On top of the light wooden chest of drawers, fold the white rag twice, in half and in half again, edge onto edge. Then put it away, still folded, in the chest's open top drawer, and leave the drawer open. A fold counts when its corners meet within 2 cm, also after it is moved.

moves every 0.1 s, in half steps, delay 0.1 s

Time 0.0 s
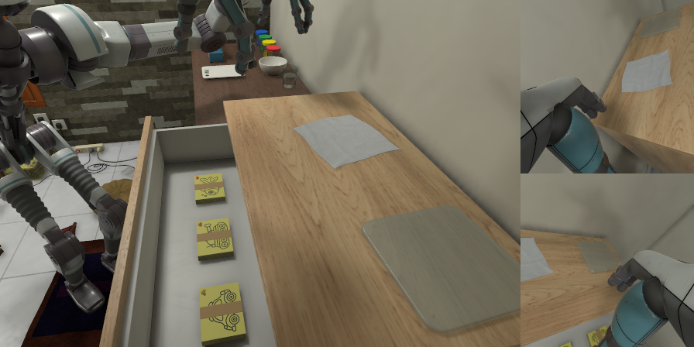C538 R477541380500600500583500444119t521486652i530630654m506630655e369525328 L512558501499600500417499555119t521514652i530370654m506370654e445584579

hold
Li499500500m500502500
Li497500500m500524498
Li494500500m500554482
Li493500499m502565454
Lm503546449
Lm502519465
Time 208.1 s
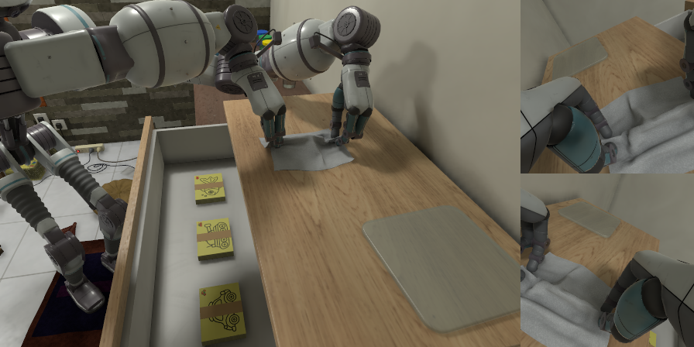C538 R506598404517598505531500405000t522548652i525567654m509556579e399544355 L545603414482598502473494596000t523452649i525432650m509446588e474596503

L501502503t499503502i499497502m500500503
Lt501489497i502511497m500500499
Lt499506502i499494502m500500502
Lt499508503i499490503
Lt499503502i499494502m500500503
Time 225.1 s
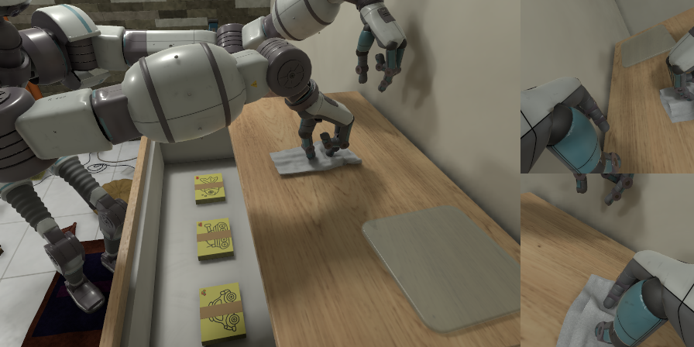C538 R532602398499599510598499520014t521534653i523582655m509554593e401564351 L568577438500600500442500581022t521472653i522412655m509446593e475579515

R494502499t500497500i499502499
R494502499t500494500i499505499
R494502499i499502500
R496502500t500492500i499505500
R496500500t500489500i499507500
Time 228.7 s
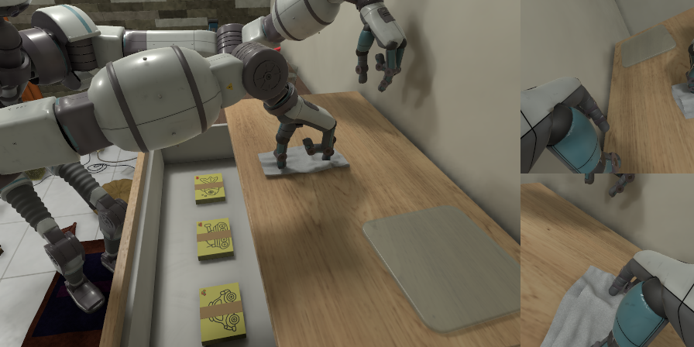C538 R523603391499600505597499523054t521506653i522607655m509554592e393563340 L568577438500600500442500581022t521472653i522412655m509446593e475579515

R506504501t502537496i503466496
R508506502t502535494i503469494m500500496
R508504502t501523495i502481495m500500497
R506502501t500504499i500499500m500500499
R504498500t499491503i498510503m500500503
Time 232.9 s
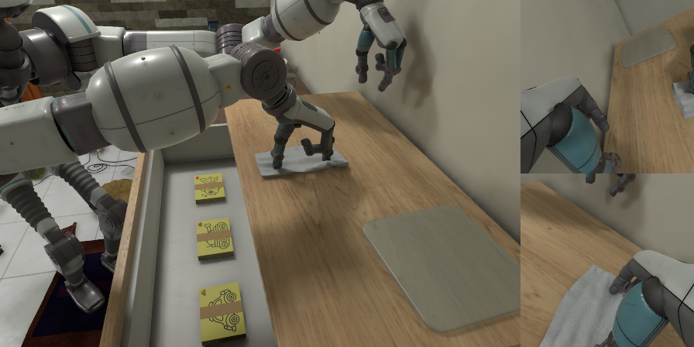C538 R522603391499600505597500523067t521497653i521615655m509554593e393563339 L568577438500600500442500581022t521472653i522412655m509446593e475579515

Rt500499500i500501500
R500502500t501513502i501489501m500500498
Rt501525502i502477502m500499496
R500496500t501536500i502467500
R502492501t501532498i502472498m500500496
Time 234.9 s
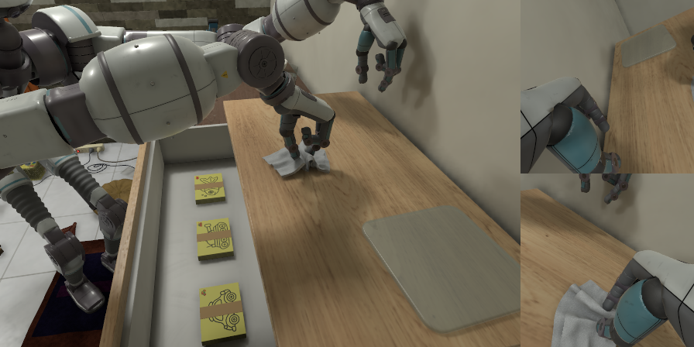C538 R521597391500600506598499521004t521540653i524576654m509555587e392560339 L568577438500600500442500581022t521472653i522412655m509446593e475579515

Rt500499500
Rm499500502
hold
Rm500500502
hold
Rt500497500i499504500m500500503
Rt500493500i499508500
Rt500490500i499510500
Rt500489500i498511500
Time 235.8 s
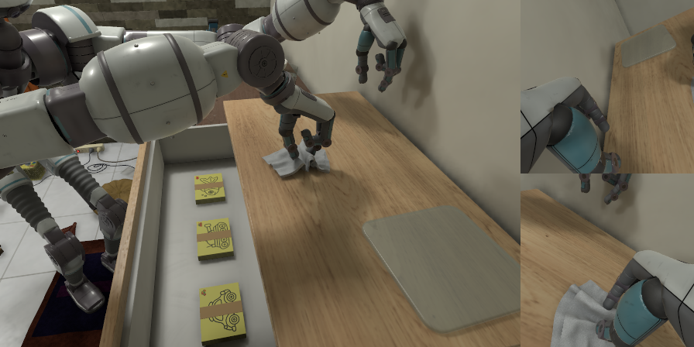C538 R521598391500600506598499521013t521535653i523581654m508554593e392561339 L568577438500600500442500581022t521472653i522412655m509446593e475579515

Rt500491500i499509500
hold
hold
hold
Rt500496500i499503500
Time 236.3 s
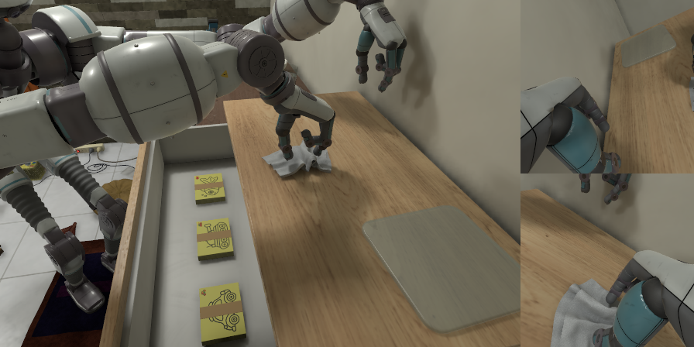C538 R521598391500600506598499521028t521524653i522592654m508554593e392561339 L568577438500600500442500581022t521472653i522412655m509446593e475579515

Rt500493500i499507500
Rt500490500i499509500
Ri500507500
hold
hold
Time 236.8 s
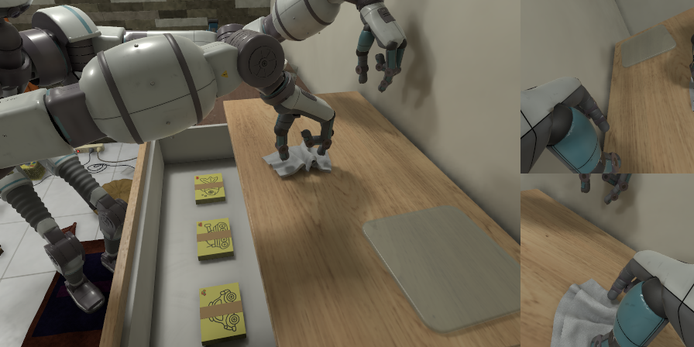C538 R521598391500600506598499521043t521515653i521601654m508554593e392560339 L568577438500600500442500581022t521472653i522412655m509446593e475579515

hold
R503500499
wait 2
R503500499
R503502499499500502500
R503504499
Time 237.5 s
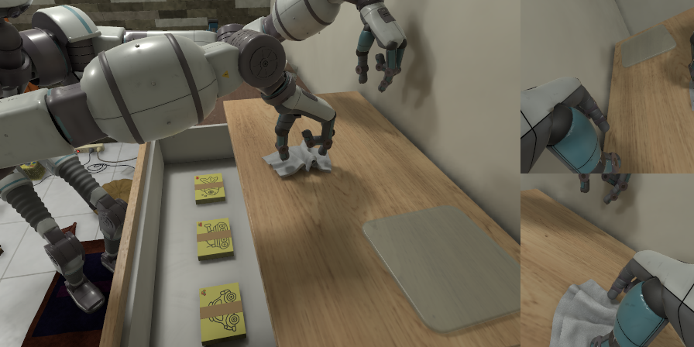C538 R522597391500600506598499521044t521514653i521602654m508554593e393561339 L568577438500600500442500581022t521472653i522412655m509446593e475579515

R503504499
R503510499
R500514500
R499516502
R500516500
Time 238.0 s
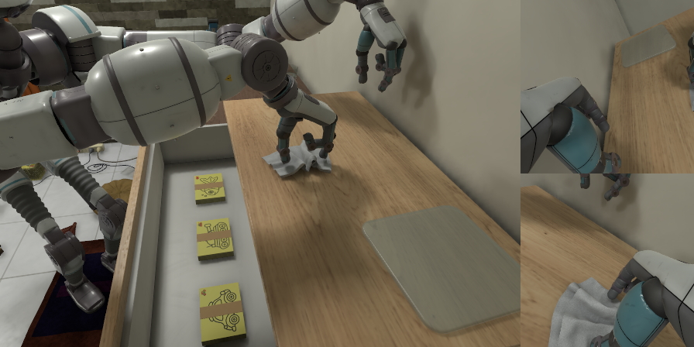C538 R522600391499600505598500521044t521514653i521602654m508554593e393562340 L568577438500600500442500581022t521472653i522412655m509446593e475579515

R500514500
R500510500i500501500
Rt500498500i500503500
hold
Rt500497500
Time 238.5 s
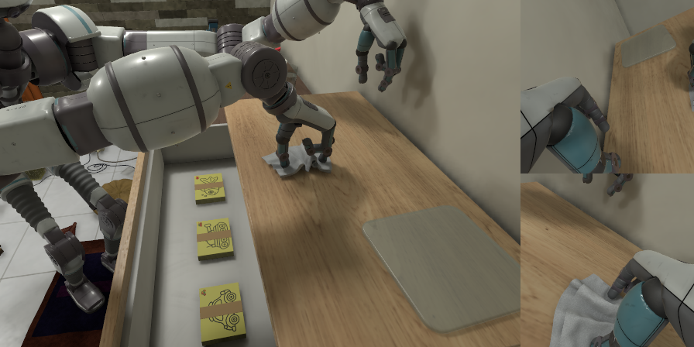C538 R522602391499600505598500521046t521513653i521604654m508554593e393563339 L568577438500600500442500581022t521472653i522412655m509446593e475579515

Rt500498500
Rt500495500i500504500
hold
Rt501496500i500504500
hold
Rt500496500i500504500
hold
R500502500
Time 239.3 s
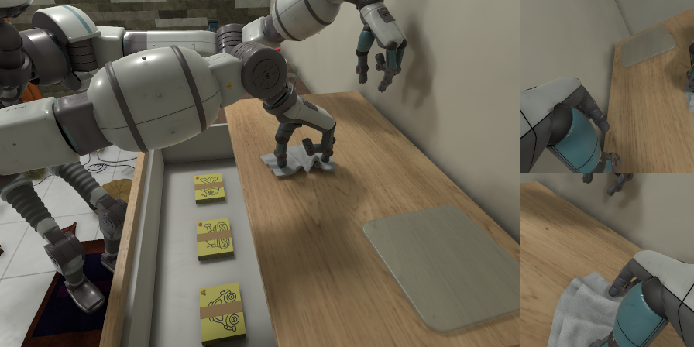C538 R522603391499600505598500521057t521505653i521611654m508554593e393563339 L568577438500600500442500581022t521472653i522412655m509446593e475579515

Rt500497500i500503500
Rt500496500i500503500
hold
Rt500495500i500504500
hold
R500502500t500494500i500505500
Ri501504500
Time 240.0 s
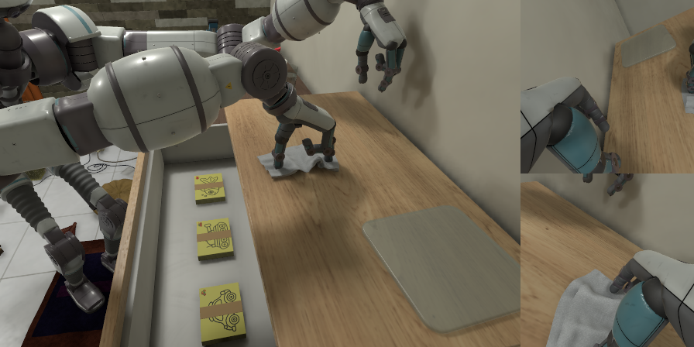C538 R522603391499600505598500521067t521498653i521617655m508554593e393563339 L568577438500600500442500581022t521472653i522412655m509446593e475579515

Rt501495500i501505500
Rt501496500i501505500
R501502498t500495500i500505500
Rt500496499i500504499
R500502500t500496499i500501499
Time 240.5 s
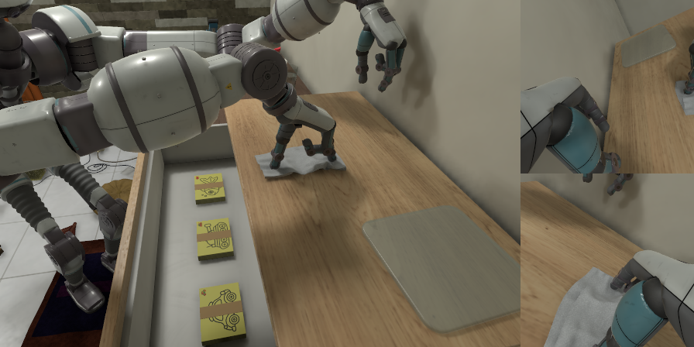C538 R522603391499600505598500521080t522489653i522626654m508554593e393564339 L568577438500600500442500581022t521472653i522412655m509446593e475579515

Rt500504501i500498501
R500502500t500511503i500492502m500500497
Rt500514503i500490502m500499496e500496500
Rt500508502i500494502m500499498
Rt500499500i500503500m500500501
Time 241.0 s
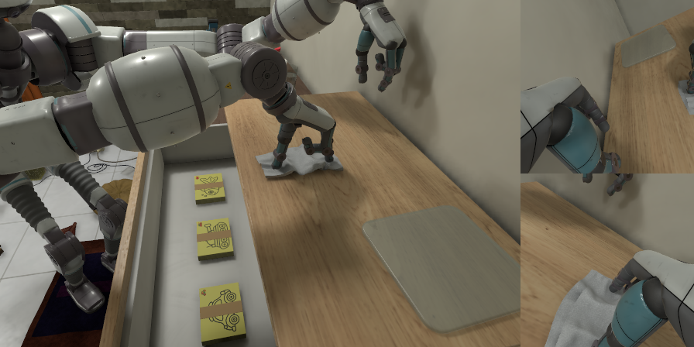C538 R522602391499600505598500521068t522497655i522617656m508554590e393563339 L567576438500600500442500581022t521472653i522412655m509446593e475579515

Rt500492498i500509498m500501503
Rt500491498i500509498
Rt500492498i499506498m500500502
R500504500i499504499
Rt500495498i499506498
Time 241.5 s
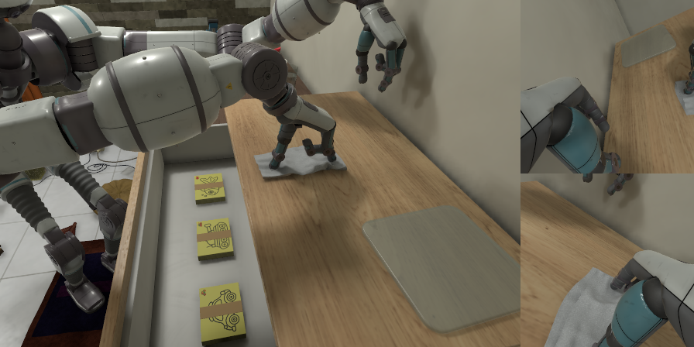C538 R522603391499600505598500521082t521488652i521626654m508554593e393563339 L568577438500600500442500581022t521472653i522412655m509446593e475579515

Rt500495499i500506498
Ri500503499
Rt500499500i500499501
hold
Rt500502501
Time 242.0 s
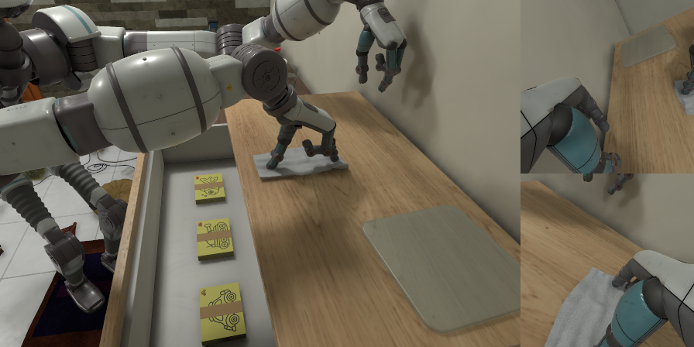C538 R522603391499600505598500521088t521484651i521629652m508554593e393563339 L568577438500600500442500581022t521472653i522412655m509446593e475579515

Ri501499501
Rt500502501
Rt500502501
Ri500499500
R500500500t501503501
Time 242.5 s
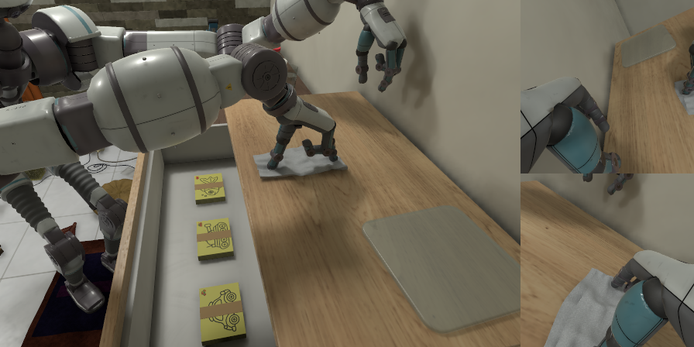C538 R522603391499600505598500521085t521486652i522628653m508554593e393563339 L568577438500600500442500581022t521472653i522412655m509446593e475579515

R500492500
R500482500
R500470500
R500464500t499499500i500501500
R502470501
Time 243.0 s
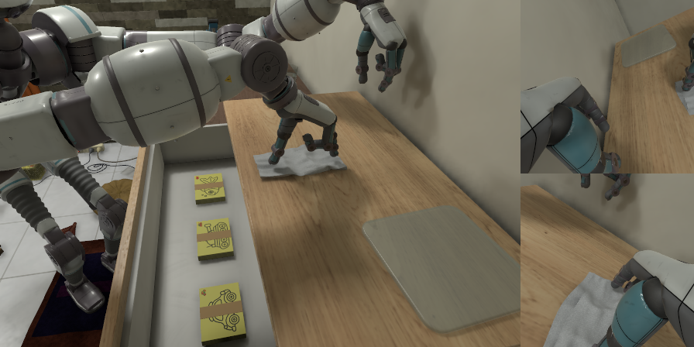C538 R522597391499600505598500521083t522488652i522629653m508554593e393561340 L568577438500600500442500581022t521472653i522412655m509446593e475579515

R502480501
R500492500e497486501
Re498492499
hold
hold
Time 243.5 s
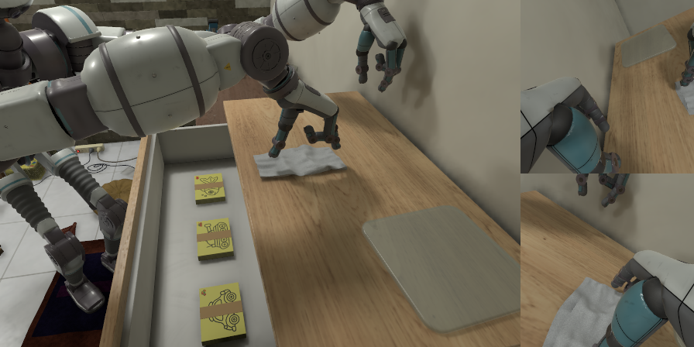C538 R522595391499600505598500521084t521487652i522629653m508554593e393558340 L568577438500600500442500581022t521472653i522412655m509446593e475579515

hold
hold
Rt500504501i499491502
Rt500508501i499488502
Rt500511501i500487501
Rt500511501i500489500
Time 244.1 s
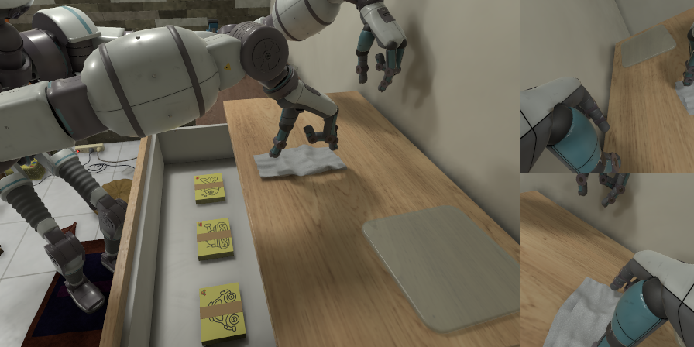C538 R522595391499600505598500521074t521492653i521618655m508554593e393559340 L568577438500600500442500581022t521472653i522412655m509446593e475579514

Rt500508500i500490499
Ri500490500
Rt500501498i500490500
Rt500505499i500489500
Rt500508500i500489500
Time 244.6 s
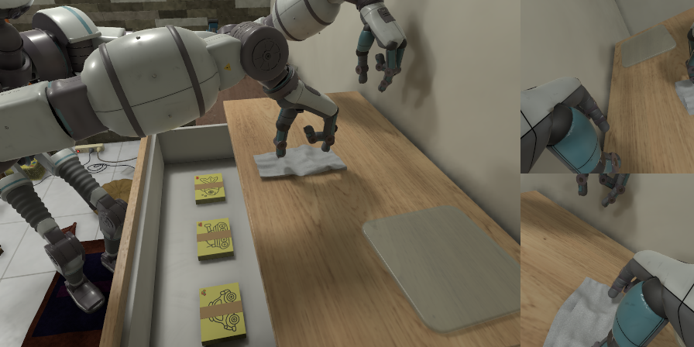C538 R522595391499600505598500521054t521503653i521601655m508554593e393559340 L568577438500600500442500581022t521472653i522412655m509446593e475579514

Rt500510500i500494500
Rt500511500i500495500
Rt500511500i500496500
Rt500511500
Rt500502500i500497500
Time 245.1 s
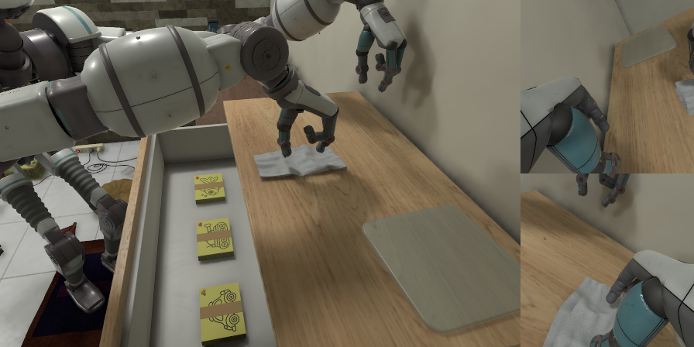C538 R522595391499600505598500521035t521517653i522592655m508554593e393559340 L568577438500600500442500581022t521472653i522412655m509446593e475579514

Rt501511499i502485498m500500497
Rt500501500i500499500m500501500
Rt500503500m500500501
Ri499507501
hold
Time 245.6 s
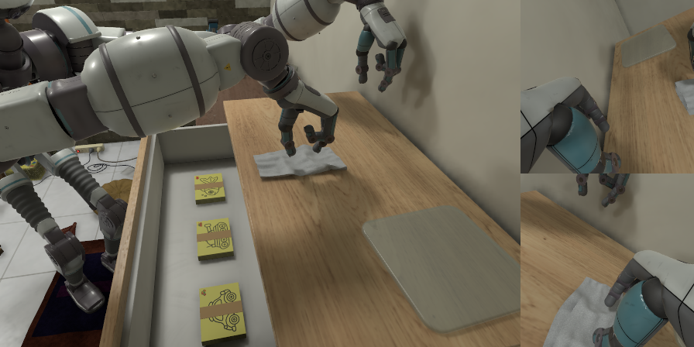C538 R522595391499600505598500521025t521525653i522588655m509554593e393559340 L568577438500600500442500581022t521472653i522412655m509446593e475579514

R497500501
hold
hold
hold
R498500499
hold
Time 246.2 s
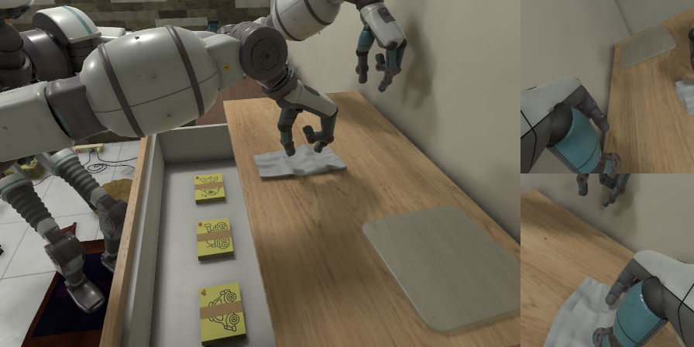C538 R522595391499600505598500521025t521526653i522589655m509554593e393559340 L568577438500600500442500581022t521472653i522412655m509446593e475579514

R497500501
hold
hold
R498502499
hold
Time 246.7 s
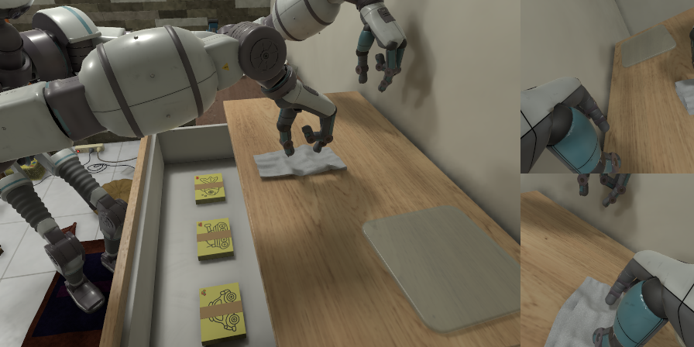C538 R521595391499600505598500521025t521526653i522589655m509554593e393559339 L568577438500600500442500581022t521472653i522412655m509446593e475579514

hold
R498500499
hold
R497500501
hold
R498500499501500498500
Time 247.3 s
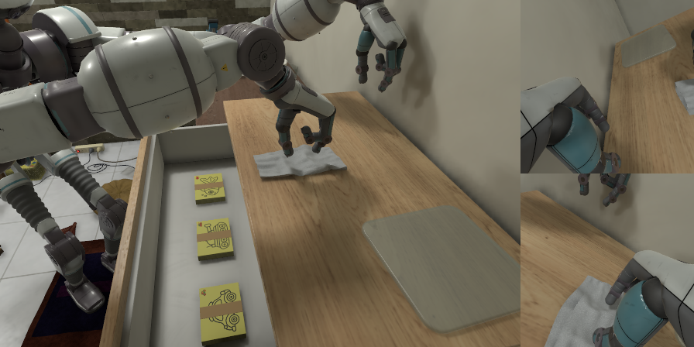C538 R521595391499600505598500521025t521526653i522589655m509554593e392559339 L568577438500600500442500581022t521472653i522412655m509446593e475579514

hold
R498502499
hold
hold
hold
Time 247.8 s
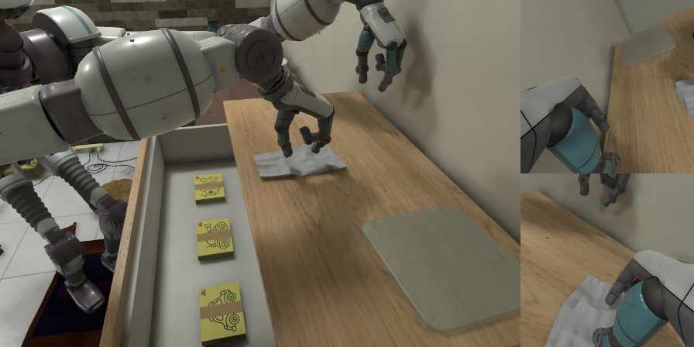C538 R521595391500600506598499521025t521526653i522589655m509554593e392559338 L568577438500600500442500581022t521472653i522412655m509446593e475579514

hold
R496506502
R495514504500502500500
R497520505
R497524505
R498524503
R500520500
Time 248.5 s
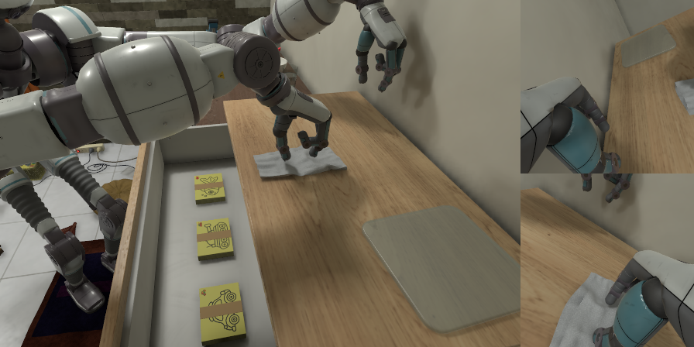C538 R520599392500600505598499520025t521526653i522589655m509554593e391561337 L568577438500600500442500581022t521472653i522412655m509446593e475579514

R500514500
R500510500
hold
hold
hold
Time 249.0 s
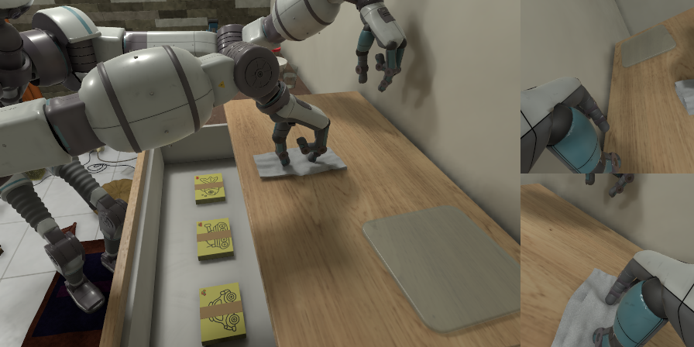C538 R520602392500600506598499520025t521526653i522589655m509554593e391563337 L568577438500600500442500581022t521472653i522412655m509446593e475579514

R502504501t500502500i500498500
R503504502t500506499i500494499m500500499
R504504500t501519496i502482496m500500497
R506504501t503530492i505471491m500499496
R506502501t503533489i505469488m500500496
R504500500t503523492i504479492m500500496
R504498500t502519494i503483494m500500496e504494505
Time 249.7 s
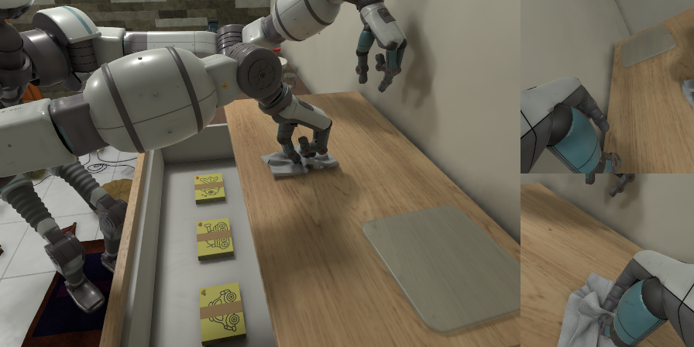C538 R521603392500600506598499520000t523548649i525568650m509554588e392563338 L568577438500600500442500581022t521472653i522412655m509446593e475579514

R504500500t502516495i503485495m500500496e502494504
R504500500t500513496i501487496m500500496e504496505
Rt500507498i501492498m500500496
Rt500503500i500496500m500500496
Rt500501500i500499500m500500497
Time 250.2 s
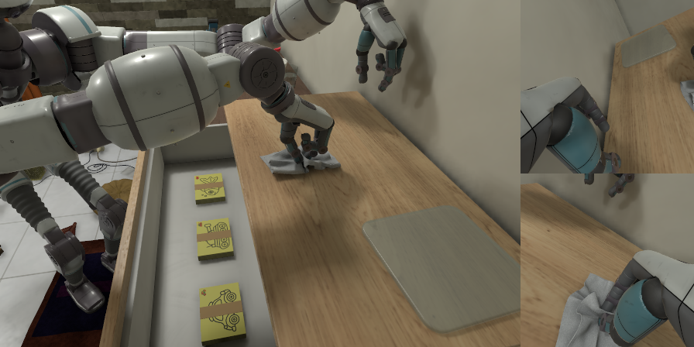C538 R522603392500600506598499520000t523548650i525568652m509554582e393563339 L568577438500600500442500581022t521472653i522412655m509446593e475579515

Rt499500501i499500501m500501498
Rt499498501i499502501m500502499
Rt499497501i499503501m500501501
Rm500500503
Rt500498501m500499505
Rt500498501i500502501m500499505
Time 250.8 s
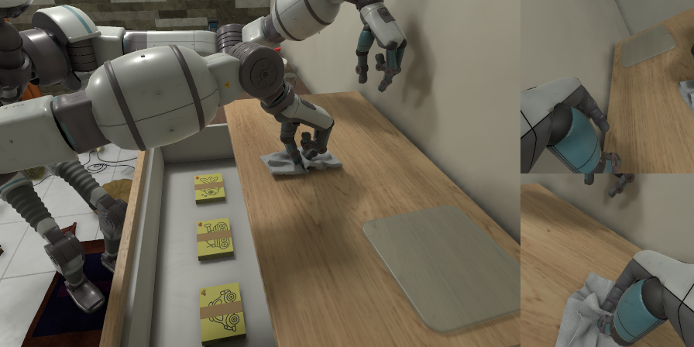C538 R522603392500600506598499520000t522545652i524571654m509555582e393562339 L568577438500600500442500581022t521472653i522412655m509446593e475579515

Rt500499501i500500501m500499505
Rt501509497i502490497m500500503
R502502501t502522492i504478491m500501500
Rt504532486i506469485m500500497
R500500500i505470485m500500496
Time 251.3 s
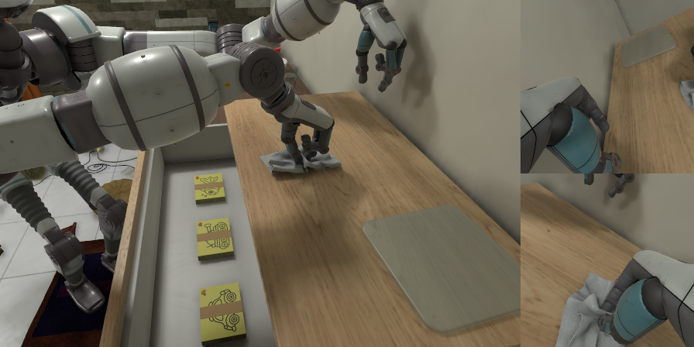C538 R522603392500600506598499520000t522548652i525568653m509555586e393562339 L568577438500600500442500581022t521472653i522412655m509446593e475579515

Rm500500496
Rt504531485i506469484m500500496
R500498500t504532486
R500492500m500501497
R500488500i506468484
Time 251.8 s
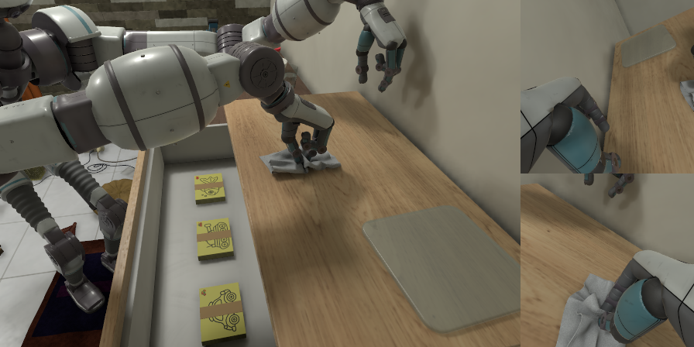C538 R522602392500600506598499520000t522549652i525568654m509555580e393562339 L568577438500600500442500581022t521472653i522412655m509446593e475579515

R500486500t504532485
R500486500
R500484500i506467483
R500484500
R502484501
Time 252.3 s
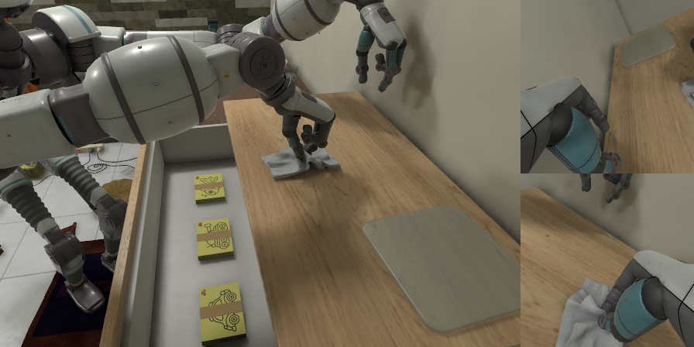C538 R522598392500600506598499520000t522549652i525568654m509556579e393561339 L568577438500600500442500581022t521472653i522412655m509446593e475579515

R502488501
R500492500
R500496500
R500498500
hold
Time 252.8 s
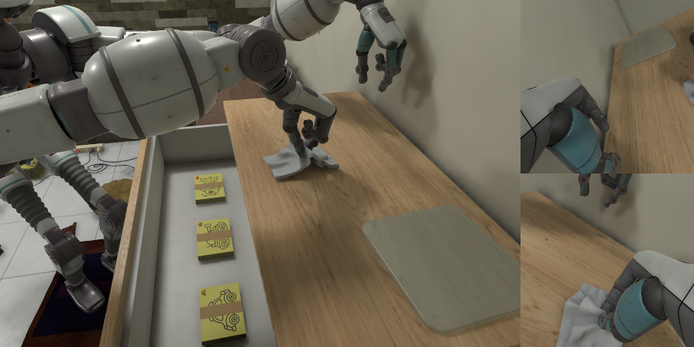C538 R522596392500600506598499520000t522549652i525568654m509556579e393560340 L568577438500600500442500581022t521472653i522412655m509446593e475579515

hold
R500492500
R502484501
R501472503499500502500
R502464504e503470514
R507458504e507470516
R513456505 Le499504502
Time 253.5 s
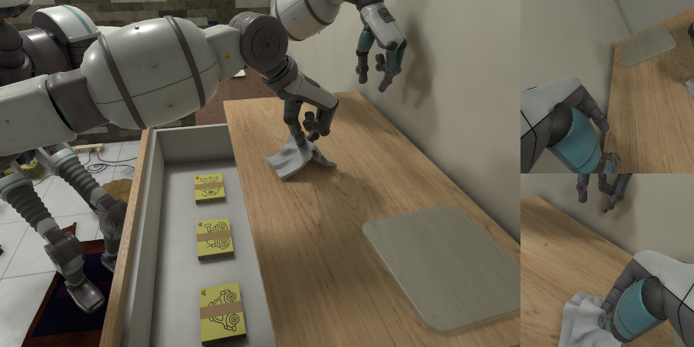C538 R522590393499600505598500520000t522549652i525568654m509556579e394556342 L568577438500600500442500581022t521472653i522412655m509446593e475579515

R525466505
R537462508
R538476511
R541474510e529480557
R534482506e519476546
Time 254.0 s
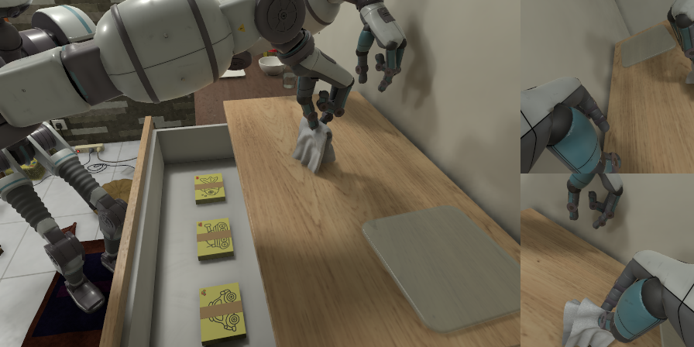C538 R530580395499600506598500520000t522549652i525568654m509556579e401549355 L568577438500600500442500581022t521472653i522412655m509446593e475579515

R521488503e512484530
Re506490513
R500498500
hold
hold
